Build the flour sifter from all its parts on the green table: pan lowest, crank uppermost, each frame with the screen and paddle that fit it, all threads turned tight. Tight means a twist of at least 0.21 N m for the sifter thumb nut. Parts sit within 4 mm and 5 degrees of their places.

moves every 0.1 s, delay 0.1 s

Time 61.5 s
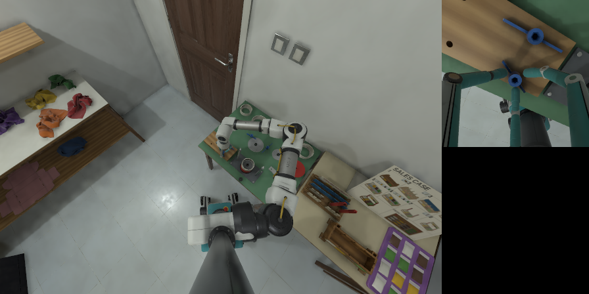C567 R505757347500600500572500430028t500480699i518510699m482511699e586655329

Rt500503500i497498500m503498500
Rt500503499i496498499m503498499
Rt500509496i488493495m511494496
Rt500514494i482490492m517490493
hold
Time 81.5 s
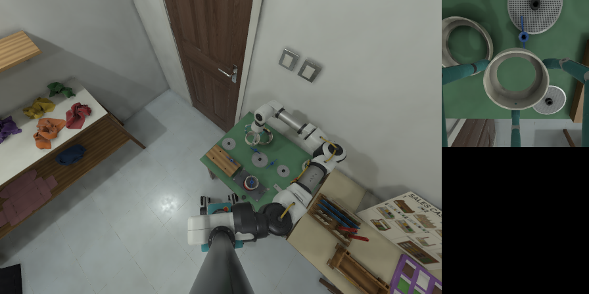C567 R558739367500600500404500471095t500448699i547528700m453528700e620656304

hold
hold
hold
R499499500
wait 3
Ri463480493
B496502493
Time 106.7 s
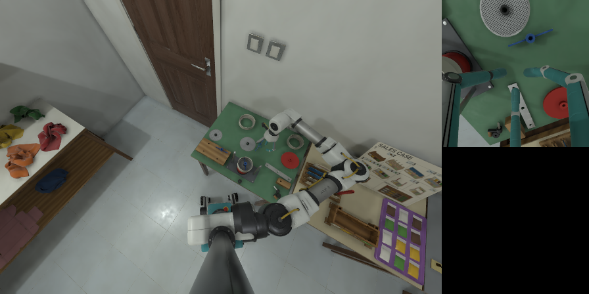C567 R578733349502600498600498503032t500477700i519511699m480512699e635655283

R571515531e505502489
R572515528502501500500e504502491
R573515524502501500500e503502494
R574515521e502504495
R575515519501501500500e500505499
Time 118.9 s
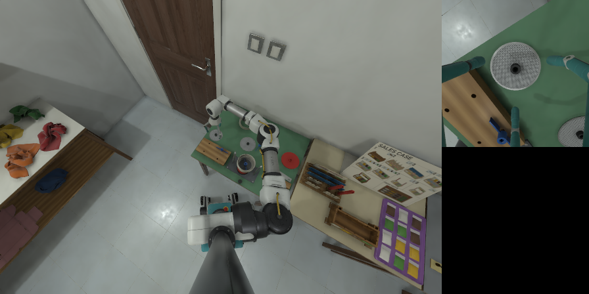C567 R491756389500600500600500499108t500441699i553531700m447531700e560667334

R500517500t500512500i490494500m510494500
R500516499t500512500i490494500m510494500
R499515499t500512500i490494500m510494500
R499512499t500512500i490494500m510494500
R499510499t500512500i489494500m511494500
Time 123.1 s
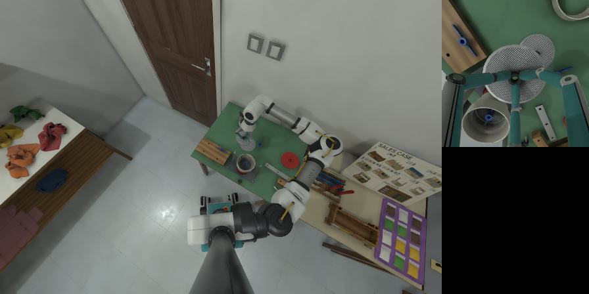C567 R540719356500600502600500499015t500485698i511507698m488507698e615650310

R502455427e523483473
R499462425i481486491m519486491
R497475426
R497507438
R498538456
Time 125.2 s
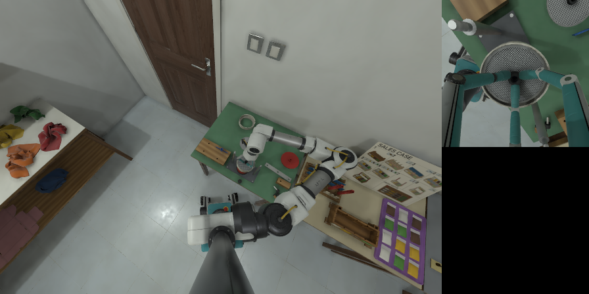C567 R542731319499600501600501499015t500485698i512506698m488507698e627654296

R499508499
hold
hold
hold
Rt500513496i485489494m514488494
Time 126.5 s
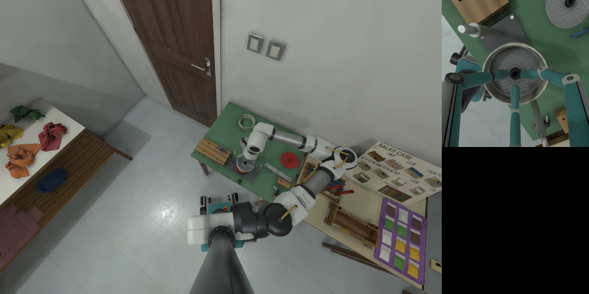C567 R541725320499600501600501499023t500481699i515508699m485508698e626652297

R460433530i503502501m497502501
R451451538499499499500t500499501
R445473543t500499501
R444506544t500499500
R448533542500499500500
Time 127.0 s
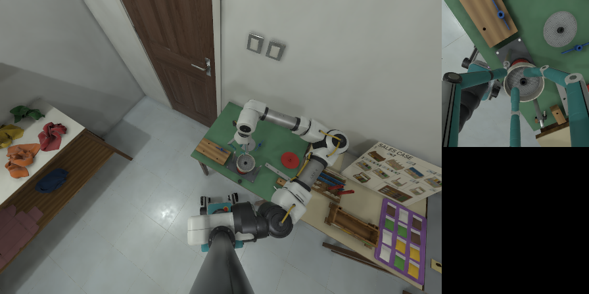C567 R525701333500600500600500499031t500478700i519511700m481511699e610640313

R455554536
R461566532e466528523
R467573527
R472575522502499500500
R480566515
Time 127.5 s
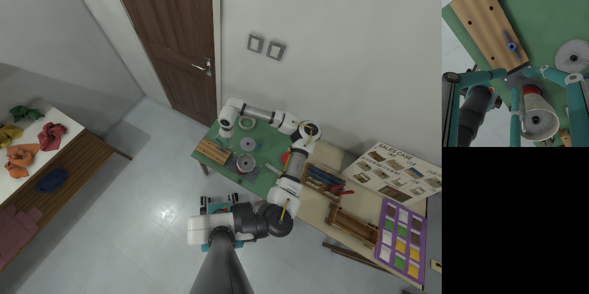C567 R508720348500600499600500500032t500477699i519511700m481511699e593648325

R487553509
R494535503
R498521500
hold
hold
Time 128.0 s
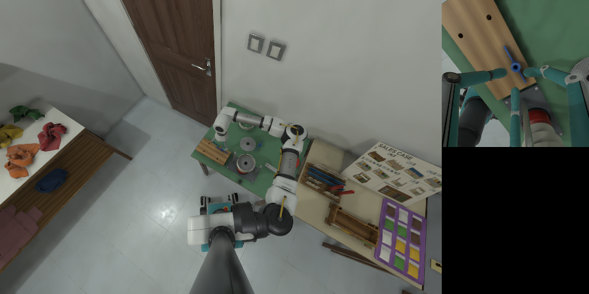C567 R502741352500600500600500501032t500477699i519511700m481511699e587658328

hold
hold
R499515499
R500530499
R500540499
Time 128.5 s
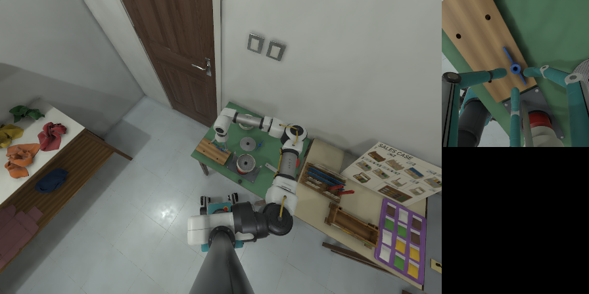C567 R503744352500600500600500501032t500477699i519511700m481511699e587659328

R500537500
R499526499
R499517499
R499508499
hold
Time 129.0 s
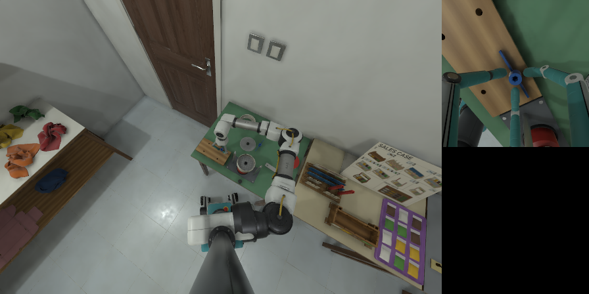C567 R503757352500600500600500501032t500477699i519511700m481511699e586666328

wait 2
Rt500502500i497499500m502499500
Rt500504500i495498500m504498500
Rt500504500i495497500m504498500
Rt500504500i496497500m504498500
Rt500504500m503498500
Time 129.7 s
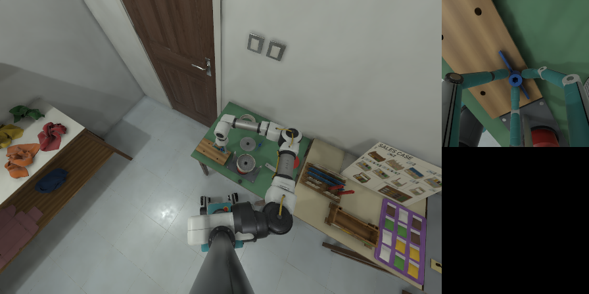C567 R503757352500600500600500501024t500481699i515509700m484509699e586666328

Rt500505498i492495497m508496497
Rt500513495i482489492m518490493
Rt500516494i478488490m521488491
R499496499
R499479499i479488491m520487491
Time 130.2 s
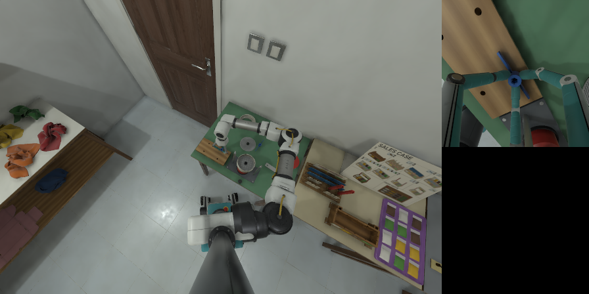C567 R503757352500600500600500501017t500485698i512507699m488508699e586666328

R499459499t500516495i478487491m521486491e505478500
R500438499t500516494i478487490m522486490
R503426499500501500500
R514424499499503500500t500517494i478487490
R528428499499507500500t500518494i476486489m524485489
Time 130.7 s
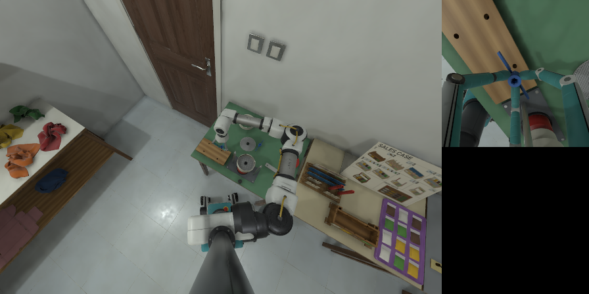C567 R503742352500600501600500501016t500485698i511507699m487508699e588658328

R547443499499516500500t500520493i474484487m526484487
R562459497500526500500t500521492i472483486m528483486
R570474489500536499500m529482486e559489461
R570483478500542499500m528482486e560492455
R558487461499545499500
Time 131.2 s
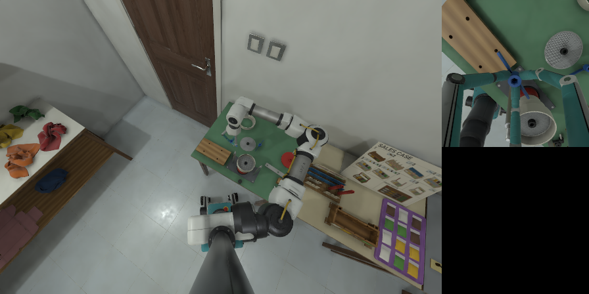C567 R522720352499600501597501476016t500485698i511507699m488508699e605648319

R545490445499544500500t500522492
R530492432499539499500
R519495427499533499500
R511501436499525499500
R506506452499519500500
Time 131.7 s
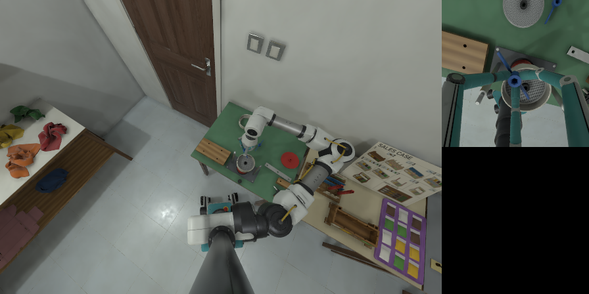C567 R539716331500600501568501427016t500485698i511507699m488508699e622647302

R503509472
R500509486499506500500
hold
hold
R499500499
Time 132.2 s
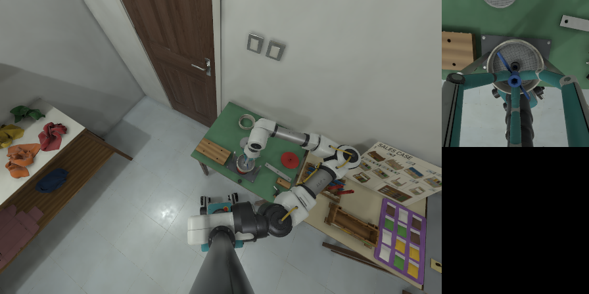C567 R541719319500600500555500416016t500485698i511507699m488508699e627649297

hold
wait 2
R500507500499501500500
R501516501498502501500e505506494
R501524501e505508494
R500526500498501501500e506508494
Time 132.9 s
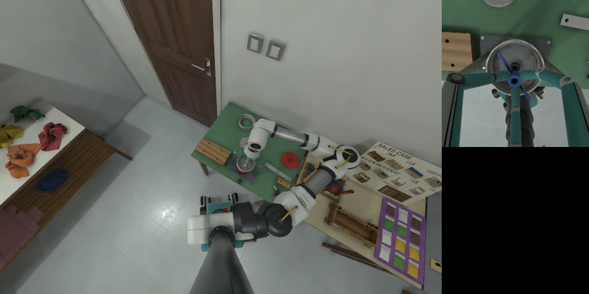C567 R542722319500600499554499416016t500485698i511507699m488508699e627650297

R499522499
R499518499
R499512499t500521492m528481486
R499508499
R499503499501500500500
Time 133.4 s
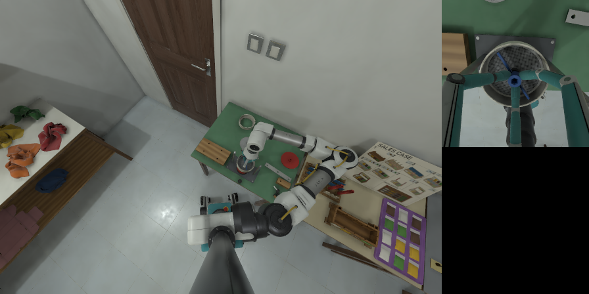C567 R542731319499600497553498415016t500485698i511507699m488507699e627653297

hold
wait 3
R499500499
R498500499
hold
hold
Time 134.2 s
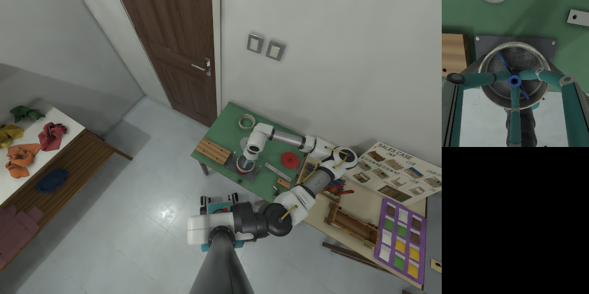C567 R542732320499600498553499415016t500485698i511507699m488507699e627653297

hold
Rt500516495i478487490m522485490
Rt500506498i492495497m508495497
R499499499t500499500i501500500m499500500
R499495499t500499500i501501500m499501500
R499481501t500499500i501501500m499501500
R500466507t500498500i501501500m499501500
R503462527t500494500i506503500m494503500
R506468547t500488501i512506500m489506500
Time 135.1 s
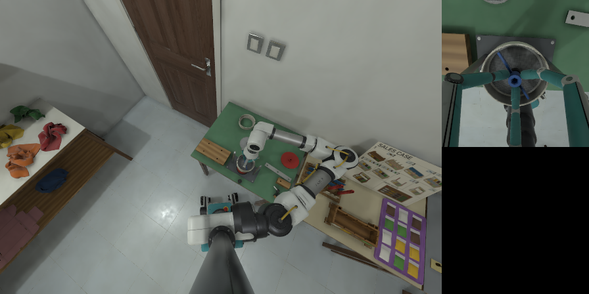C567 R542727320499600498553499415022t500482698i514508699m485509699e627652297

R508485564500501500500t500483501i515508500m486508500e490494512
R508499572t500482501i516509500m485508500
R509509575501501499500t500482500i516509500m485508500
R509514576502501499500t500483500i515509500m485509500
R510516576502502499500t500483500i515509500m485509500
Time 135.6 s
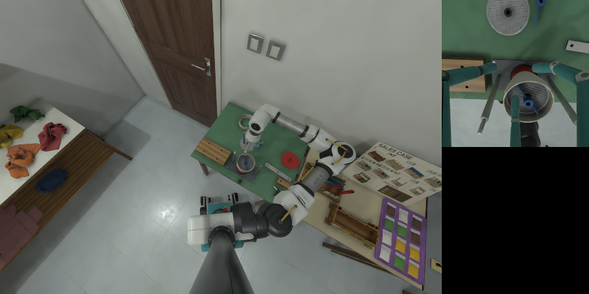C567 R545721344499600497552498415071t500457699i535520699m465520699e622649302

R510517575t500484500i515509500m485509500
R510516575t500484500i515509500m485508500e473505526
R510517575502501499500t500484500i515508500m485508500
R510516576503501499500t500484500i514508500m486508500
R509516576503502499500t500491500
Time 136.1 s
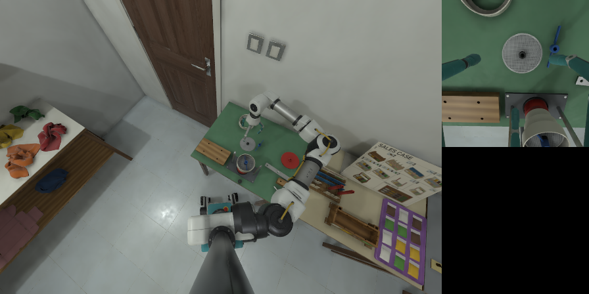C567 R549728374499600497551498414128t500428700i561535699m440535699e612652313

R510517576t500497500
R509519575
R509526571
R507533563503501499500
R505536543
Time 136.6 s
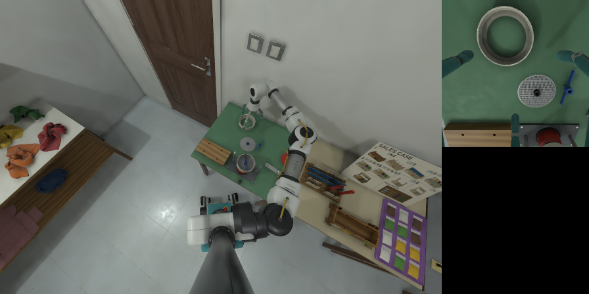C567 R553736405499600498549499413148t500419700i569540699m431540699e592656326

R503533524
R501523510
R500515502
hold
R499503498
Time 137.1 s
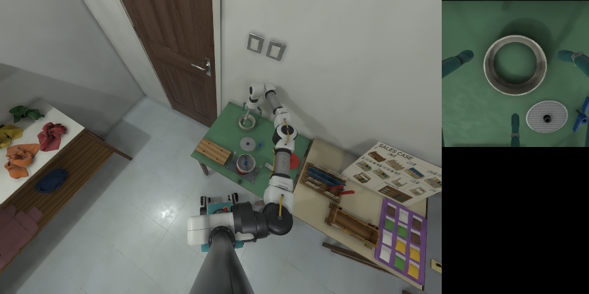C567 R555748417500600500549500413148t500419700i569540699m431540699e578663331

hold
R499499498500500500500
hold
hold
hold
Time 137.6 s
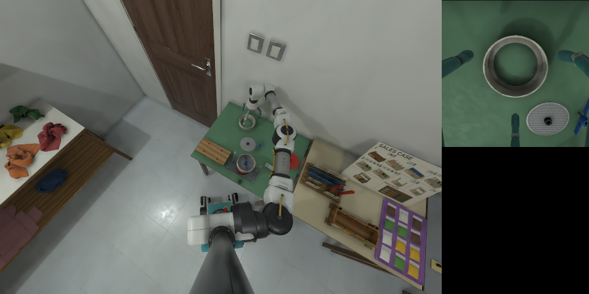C567 R555749417500600500549500413148t500419700i569540699m431540699e578664331

hold
hold
R500497498
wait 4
R499515498
R499530498
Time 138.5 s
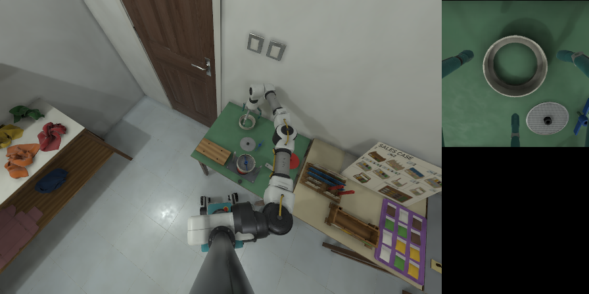C567 R556749417500600500549500413148t500419700i569540699m431540699e578663331

R499539498
R499536499
R499525498
R499516498
R499507498
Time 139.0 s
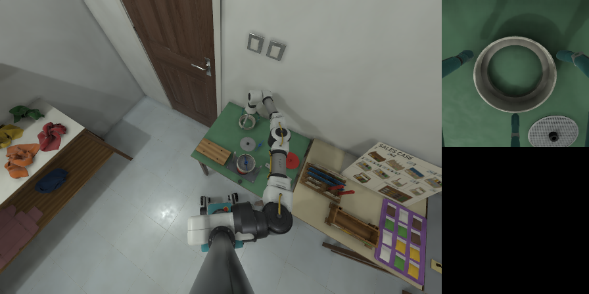C567 R555762417500600500549500413148t500419700i569540699m431540699e574670331

hold
hold
hold
Rt500503500i498499500m503499500
Rt500508500i493496500m507496500
Rt500512500i490494500m510494500
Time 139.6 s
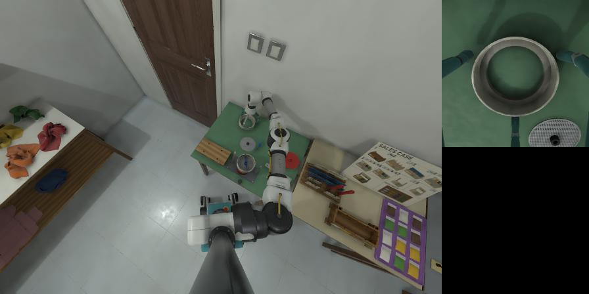C567 R556764417500600500549500413146t500420700i569540699m432540699e574672331

Rt500512500i490494500m509494500
Rt500507501i491495501m509494501
Rt500517501i477486501m524486501
Rt500528500i463478499m538478499
Rt500530500i461477498m540477498
R499496497
R497482488
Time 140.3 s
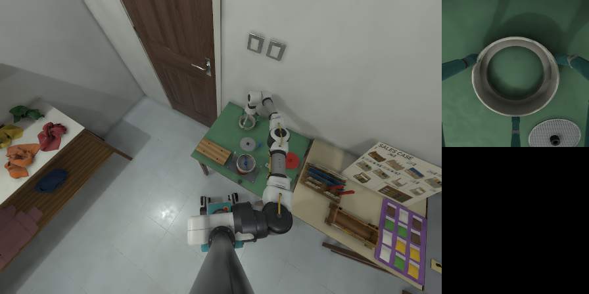C567 R556764417500600500549500413127t500431699i560535699m440535700e574672331

R496465476
R494451460
R493445446
R491444437
R490445433e552469473
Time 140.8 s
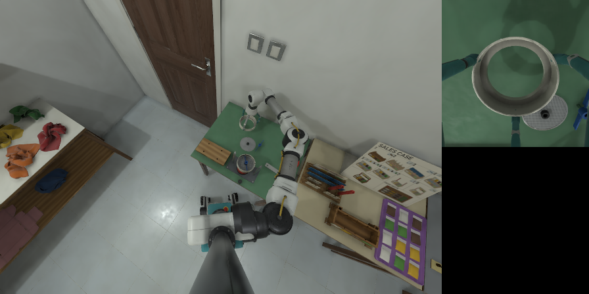C567 R554749405500600501549501413127t500431699i560535699m440536700e590664326

R489445431
R489446431
R489446431
R490446432
R489446432
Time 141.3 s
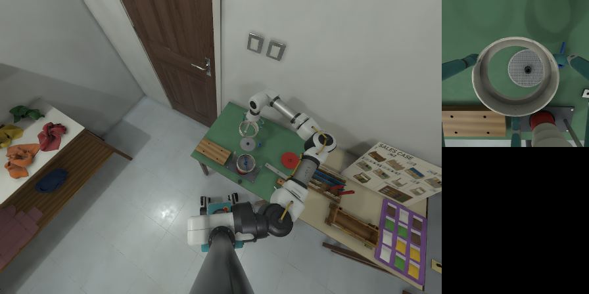C567 R550728378500600502549501413127t500431699i560535699m440536700e610652314

R489446432
R489446432
R489446432
R490446432
R490446432e512480481
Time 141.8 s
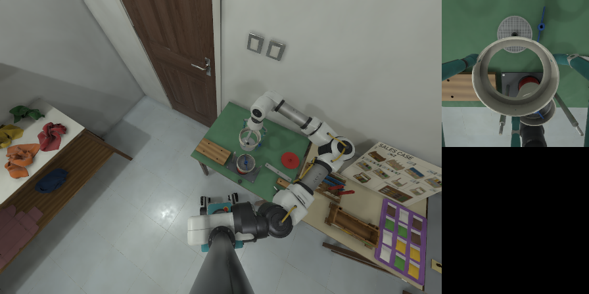C567 R546707351500600501549501413127t500431699i560535699m440536700e620645304

R489448431m538476498e510479483
R489454431e509481484
R489483437e511494486
R491516446e512508488
R494549464e510520491
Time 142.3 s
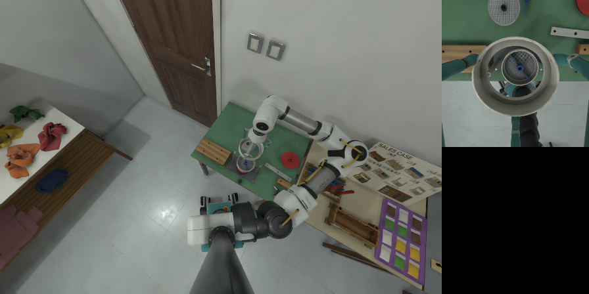C567 R542692326500600502549501413127t500431699i560535699m440535700e624637298

R496566481e509527493
R498563492e507525495
R499551497
R499533498
R499520498
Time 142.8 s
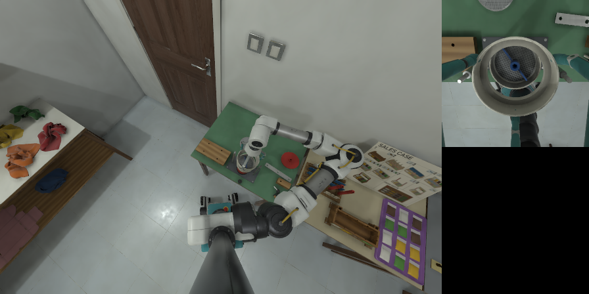C567 R541714319500600500549500413127t500431699i560535699m440535700e626645297

hold
hold
hold
R499499499
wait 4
R498499500
hold
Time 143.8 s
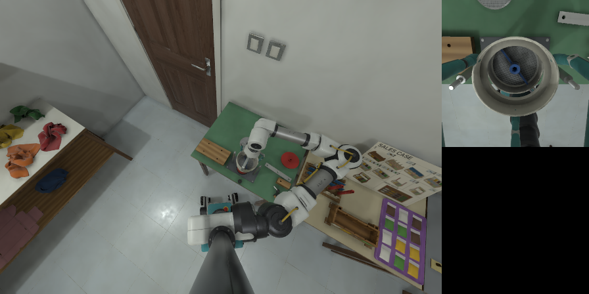C567 R541718319500600500549500413127t500431699i560535699m440535700e627648297

hold
hold
hold
R499507499
R499514499
R499518498
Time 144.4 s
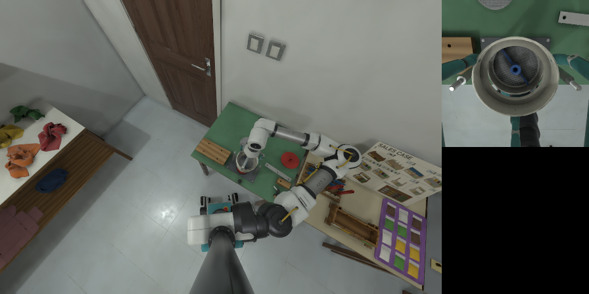C567 R541720319500600500549500413127t500431699i560535699m440535700e626648297

R499516499i462476498
R499511498
R499507499
R499504499
hold
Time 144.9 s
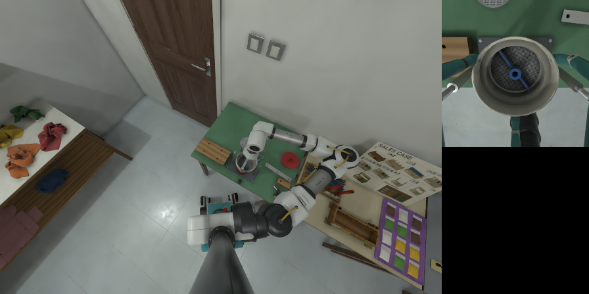C567 R541725319500600500549500413127t500431699i560535700m440535700e626650297

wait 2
R499499499t500515501i481488501m519488501
R499498499t500499500i500500501m500500501
Ri501500500m499500500
R499494499t500499500i501500500m499500500
R499479500t500499500i501501500m499501500
R500461504t500498500i502501500m498501500
R504446518t500492500i506503500m494503500e500480497
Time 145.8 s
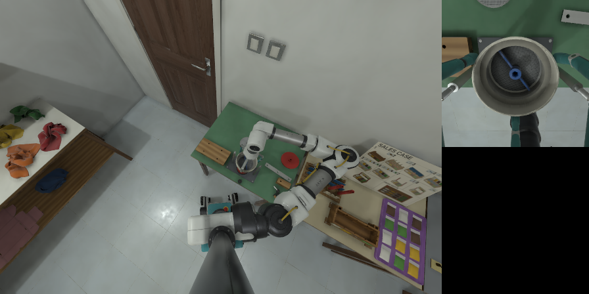C567 R541724319500600500549500413132t500428699i563537700m437537700e627650297

R508443534t500493500e498478500
R512455553t500496500
R516473566
R518497573
R518518573
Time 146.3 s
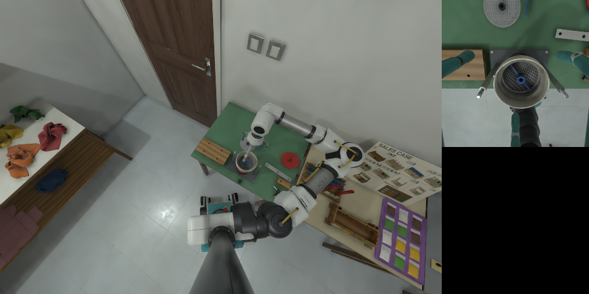C567 R545705334500600500549500413145t500421699i568540700m432540700e625643298

R517537568
R515550561e489518515
R513561551e489519514
R510569541
R507576529
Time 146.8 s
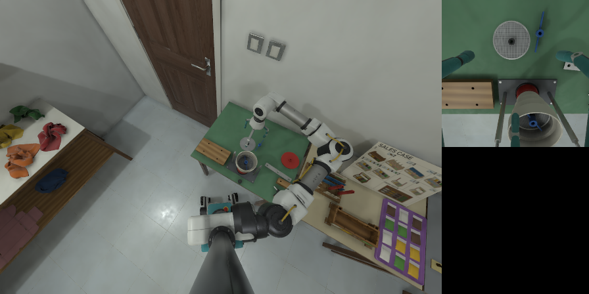C567 R552719361500600499549499413146t500421699i569540700m432540700e620648305

R504578518
R502568508
R500553502
R499533499
R499519498
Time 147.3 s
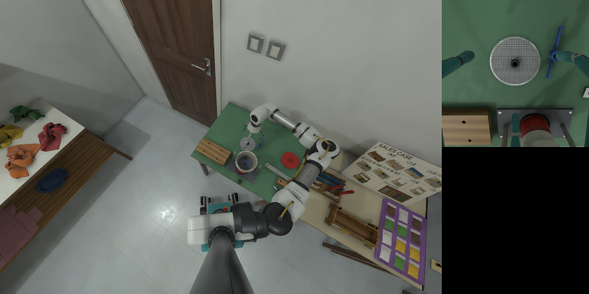C567 R554748369500600499549499413146t500421699i569540700m432540700e616659308

R499509499
hold
hold
hold
hold
